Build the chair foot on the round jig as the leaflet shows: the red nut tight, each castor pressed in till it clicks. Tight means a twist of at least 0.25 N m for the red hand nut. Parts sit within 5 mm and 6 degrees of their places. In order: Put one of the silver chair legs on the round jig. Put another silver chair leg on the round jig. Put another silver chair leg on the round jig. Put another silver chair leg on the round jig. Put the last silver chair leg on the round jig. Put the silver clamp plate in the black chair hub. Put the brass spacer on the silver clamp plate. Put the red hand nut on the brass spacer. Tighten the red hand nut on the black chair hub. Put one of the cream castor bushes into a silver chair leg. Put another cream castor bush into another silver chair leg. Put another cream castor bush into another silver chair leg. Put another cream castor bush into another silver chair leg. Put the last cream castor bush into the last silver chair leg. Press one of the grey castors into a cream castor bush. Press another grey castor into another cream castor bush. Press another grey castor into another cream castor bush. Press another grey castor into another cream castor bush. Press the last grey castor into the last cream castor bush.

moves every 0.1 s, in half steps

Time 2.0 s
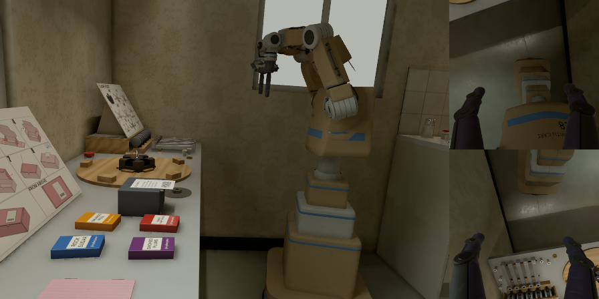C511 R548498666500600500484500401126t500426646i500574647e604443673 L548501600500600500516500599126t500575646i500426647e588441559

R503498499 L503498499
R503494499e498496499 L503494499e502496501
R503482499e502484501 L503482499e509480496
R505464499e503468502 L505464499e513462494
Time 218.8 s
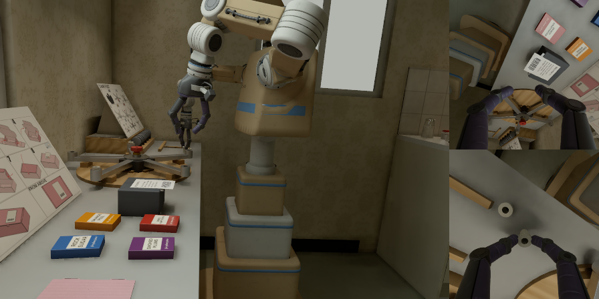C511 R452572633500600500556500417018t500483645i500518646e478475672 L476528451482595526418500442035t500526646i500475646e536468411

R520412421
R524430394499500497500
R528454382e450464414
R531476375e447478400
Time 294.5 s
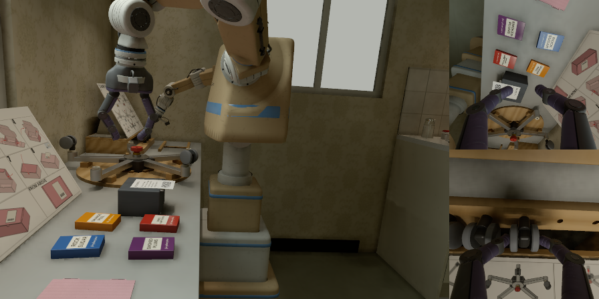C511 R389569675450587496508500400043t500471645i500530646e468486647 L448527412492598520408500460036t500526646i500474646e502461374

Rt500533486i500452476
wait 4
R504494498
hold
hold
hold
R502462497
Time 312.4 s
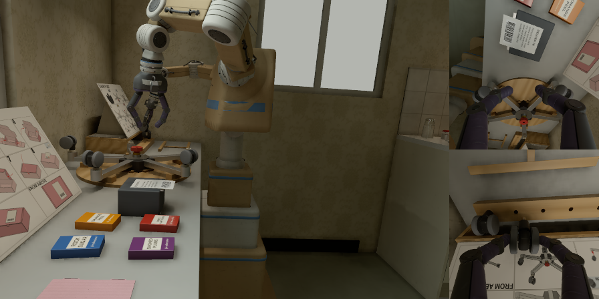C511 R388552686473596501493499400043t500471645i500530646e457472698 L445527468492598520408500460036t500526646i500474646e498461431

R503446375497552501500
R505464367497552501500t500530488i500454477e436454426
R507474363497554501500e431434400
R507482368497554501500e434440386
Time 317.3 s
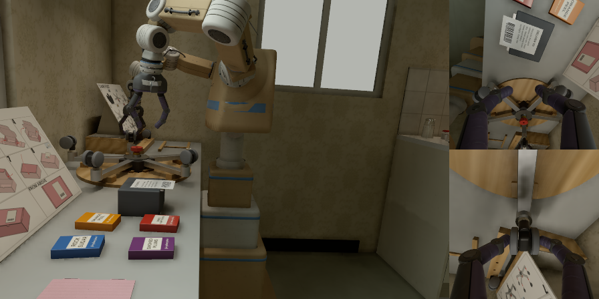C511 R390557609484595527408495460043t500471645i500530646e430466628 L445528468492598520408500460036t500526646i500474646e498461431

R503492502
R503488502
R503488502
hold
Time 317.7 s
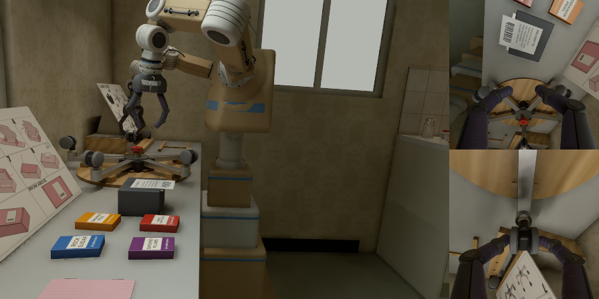C511 R390556609484595526408495460043t500471645i500530646e430465629 L445528468492598520408500460036t500526646i500474646e498461431

hold
R502490504
Rt500527490i500460483
R502494504t500510498i500485497
R502498504t500499500i500501500
Rt500497500i500503500
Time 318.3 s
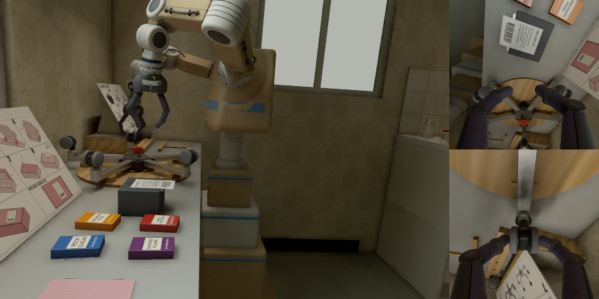C511 R390556609483595526408495460047t500469646i500532647e430465629 L445528468492598520408500460036t500526646i500474646e499461431

Rt500496500i500504500
Rt500495500i500504500
hold
hold
hold
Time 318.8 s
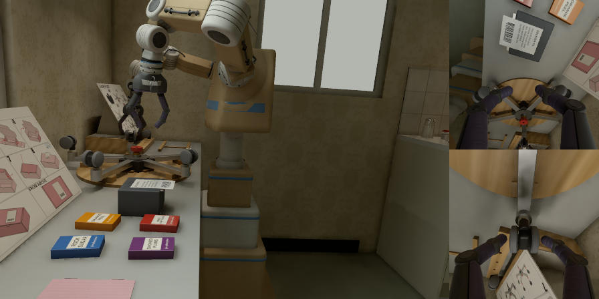C511 R390556609484595527408495460056t500463645i500536646e430465629 L445528468492598520408500460036t500526646i500474646e498461431

hold
R504500500
hold
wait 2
R501466505500498500500
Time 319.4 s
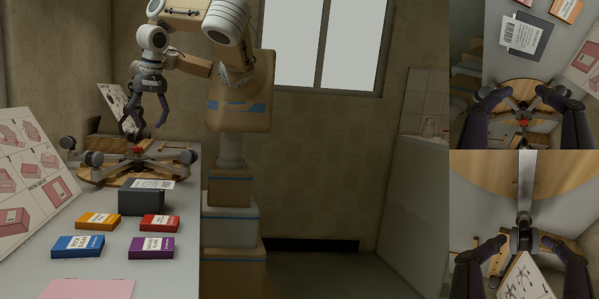C511 R390557609484595527408495460057t500463645i500536646e430465628 L445528468492598520408500460036t500526646i500474646e498461431

R501440514500494500500
R501440554499482497500e509450553
R502456593499470495500e511452594
R499470617497462494500e517462616
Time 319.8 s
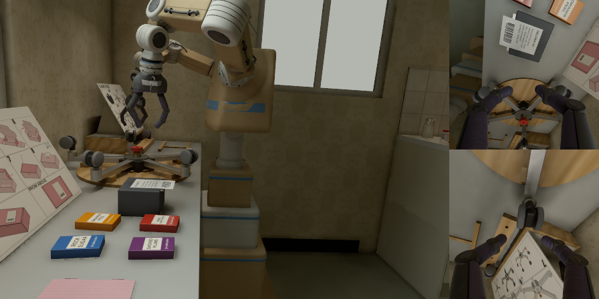C511 R390546619482595524414497449057t500463645i500536646e432456641 L445528468492598520408500460036t500526646i500474646e498461431

R499482622498462492500
R498490624500460493500
R498492624499460495500
R498496624498460496500e541514609
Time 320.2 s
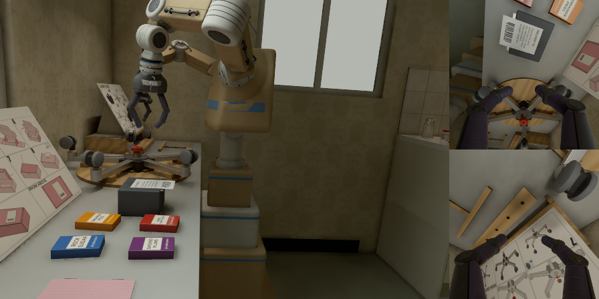C511 R389543644480597517432499426057t500463645i500536646e438452666 L445528468492598520408500460036t500526646i500474646e499461430

R498500624499460497500e542528600
R499502626501458498500e545532590
R499504626501458498500e547538582
R498508624500460500500e544542569
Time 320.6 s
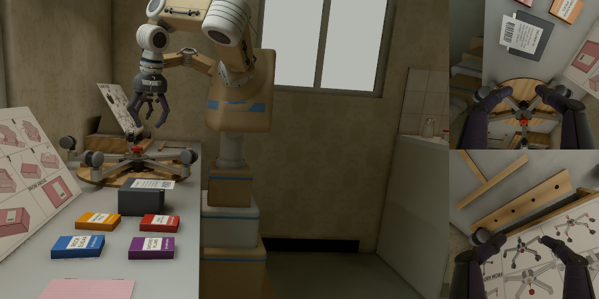C511 R388544670478597510457499410057t500463645i500536646e449459686 L445527468492598520408500460036t500526646i500474646e499461430

R498512624500458500500e538540554
R497518621502458501500e532540541
R498522619503460502500e519538527
R499530610502462504500e509538517
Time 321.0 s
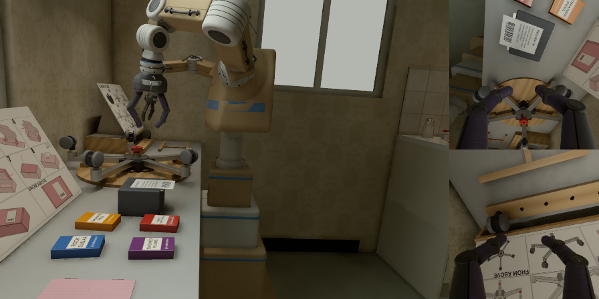C511 R387548695476597503485499401057t500463645i500536646e456467696 L445527468492598520408500460036t500526646i500474646e499461431

R500538601502464504500e498546508
R499542571502472504500
R501542542503482502500
R502526517503490502500
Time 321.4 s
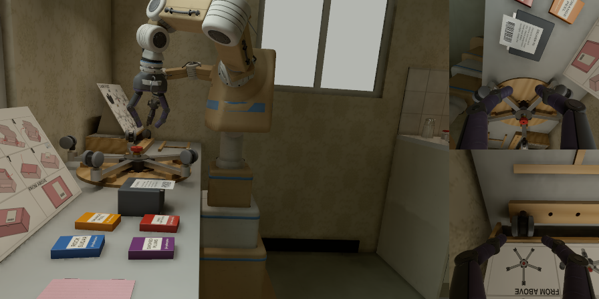C511 R387557712475597498505500400057t500463645i500536646e455475697 L445527468492598520408500460036t500526646i500474646e498461431

R501508503
hold
hold
hold
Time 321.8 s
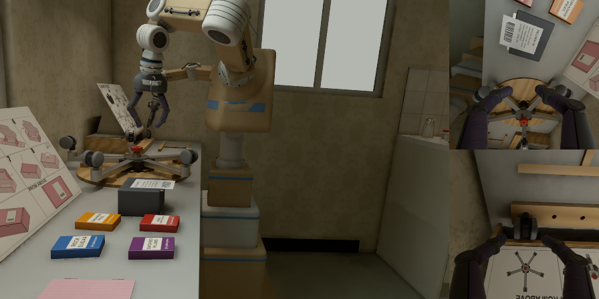C511 R386559712474597499507500400057t500463645i500536646e455476697 L445527468492598520408500460036t500526646i500474646e498461431

hold
R502496497
R501496494
hold
hold
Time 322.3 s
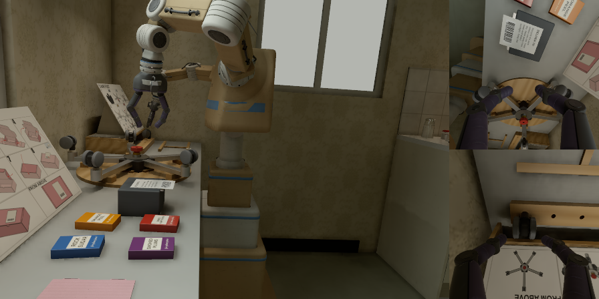C511 R386559712474597499507501400057t500463645i500536646e455476697 L445527468492598520408500460036t500526646i500474646e498461431

hold
R501518498
R501540498
R503546499
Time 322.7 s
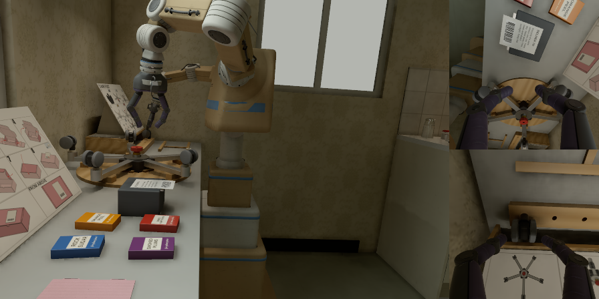C511 R386563711474597499507500400057t500463645i500536646e454478696 L445527468492598520408500460036t500526646i500474646e498461431

R503538499
R503520499
hold
hold
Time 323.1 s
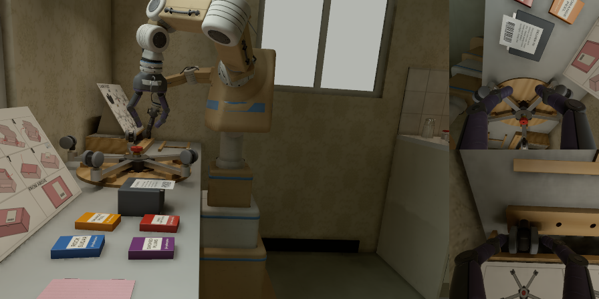C511 R386569711474597499507500400057t500463645i500536646e454481696 L445527468492598520408500460036t500526646i500474646e498461431

Rt500506500i500495500
Rt500510500
Rt500504500i500495500
Ri500499500
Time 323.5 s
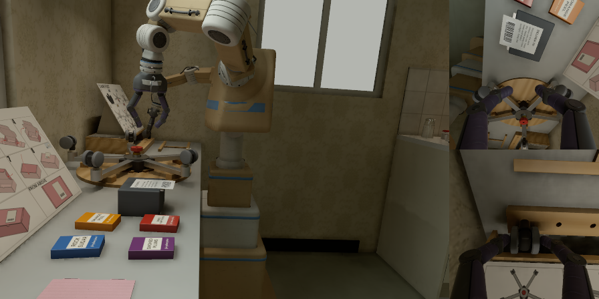C511 R386568712474597499507501400048t500469646i500533647e454481696 L445527468492598520408500460036t500526646i500474646e498461431

Rt500511497i500480495
Rt500526492i500462486
Rt500535485i500451475
Rt500535485i500453476
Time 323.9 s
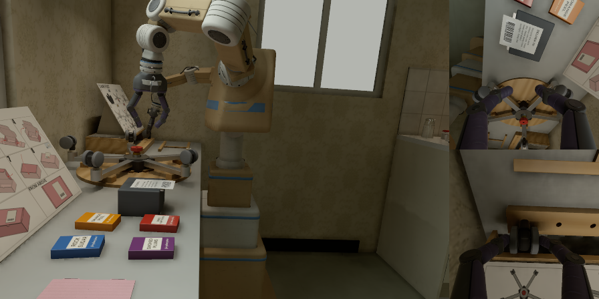C511 R386569712474597499507500400043t500470645i500530646e454481696 L445527468492598520408500460036t500526646i500474646e498461431

Rt500536484i500451475
Rt500535485
Ri500451475
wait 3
R504496500
hold
